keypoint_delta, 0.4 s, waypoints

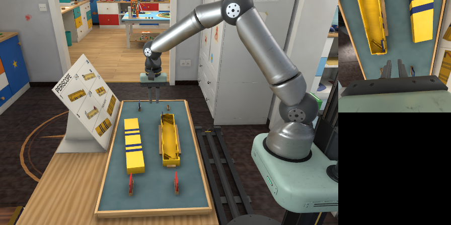R -61 498 1002, 1 100 0, -100 1 -6, 18. Camera 609, 1 49 87, 100 -1 0

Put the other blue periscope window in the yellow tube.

R430507578499500501499500501
